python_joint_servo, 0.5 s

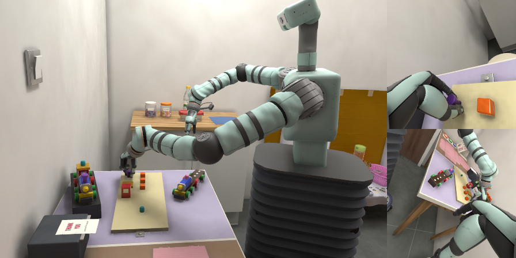R joints 83 62 -90 96 132 -47 -38, 489 -143 113, 0 -2 -100, 11 99 -2, 61, tips 13 -11 103, 13 89 104, 6 36 62. L joints 55 37 -47 66 67 -58 29, 640 186 26, 0 0 -100, -93 36 0, 6, tips 13 -26 105, 13 -53 105, 6 -37 63. Torso joints 260. Base. Camera 145 1145 517, 24 -93 -27, -96 -26 5
right.servo_j([1.457, 1.081, -1.575, 1.678, 2.305, -0.826, -0.656])
right.gripper.move(0.061)
right.move_thumb(0.013, -0.011, 0.103)
right.move_index(0.013, 0.089, 0.104)
right.move_middle(0.006, 0.036, 0.062)
left.servo_j([0.964, 0.645, -0.813, 1.160, 1.164, -1.012, 0.511])
left.gripper.move(0.006)
left.move_thumb(0.013, -0.026, 0.105)
left.move_index(0.013, -0.053, 0.105)
left.move_middle(0.006, -0.037, 0.063)
torso.move(0.260)
base.move(0.000, 0.000, 0.000)

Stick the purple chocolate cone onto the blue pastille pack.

right.move_index(0.013, 0.088, 0.104)
right.move_middle(0.006, 0.037, 0.061)
left.servo_j([0.964, 0.646, -0.813, 1.161, 1.164, -1.013, 0.511])
left.gripper.move(0.000)
left.move_thumb(0.013, -0.035, 0.102)
left.move_index(0.014, -0.043, 0.103)
left.move_middle(0.006, -0.037, 0.060)
